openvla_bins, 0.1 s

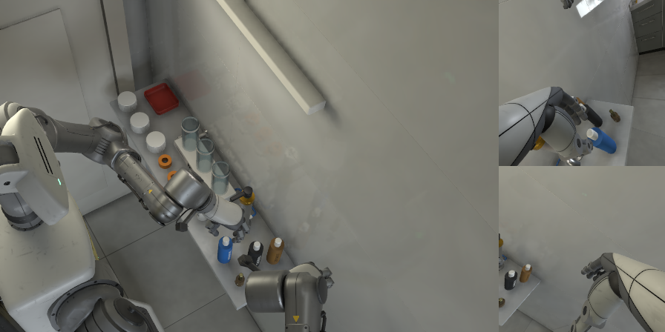R 102 273 1296, -8 50 86, 84 -42 33, 104, tips 9 -10 133, 25 112 135, 7 113 135, -11 113 131. L -63 179 1554, -9 50 86, -99 -16 -1, 36, tips 14 -25 134, 25 -76 136, 7 -76 135, -11 -44 71. Base. Camera 1600, 8 -50 -86

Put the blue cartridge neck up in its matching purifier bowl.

128 128 128 128 128 128 255 128 128 128 128 128 128 128 128 128 128 128 128 128 132 133 128 128 128 79 129 125 128 128 131 128 128 129 128 128 128 128 128 128 128
